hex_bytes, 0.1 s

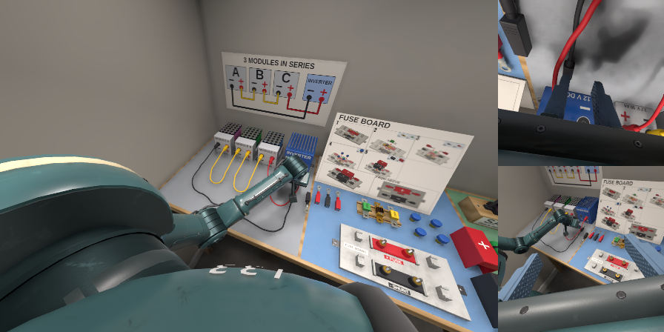R 404 86 -64, -26 40 88, 96 2 28, 110. L 178 524 463, 19 86 48, -93 1 36, 30. Base. Head 34 43. Camera 566, 0 68 73, 100 0 0

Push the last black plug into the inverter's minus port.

8008008008008008000008017B780A800800800BAA800800800800800
